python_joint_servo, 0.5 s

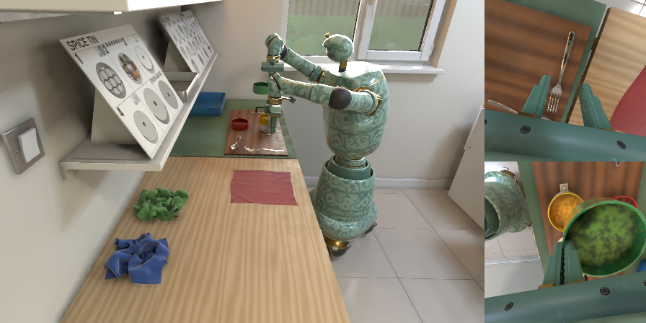R joints 138 21 -88 89 -109 128 -61, 512 -74 268, 1 0 -100, 100 -8 1, 2. L joints 128 39 -101 95 141 -109 79, 571 197 134, 0 -1 -100, 18 98 -1, 40. Torso joints 155. Base. Camera 984 1498 676, -18 -86 -47, -98 19 2
right.servo_j([2.409, 0.372, -1.541, 1.546, -1.897, 2.242, -1.064])
right.gripper.move(0.002)
left.servo_j([2.236, 0.679, -1.768, 1.650, 2.461, -1.908, 1.383])
left.gripper.move(0.040)
torso.move(0.155)
base.move(0.000, 0.000, 0.000)

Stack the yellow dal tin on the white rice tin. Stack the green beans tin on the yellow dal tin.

right.servo_j([2.345, 0.400, -1.469, 1.744, -1.885, 2.195, -0.859])
right.gripper.move(0.000)
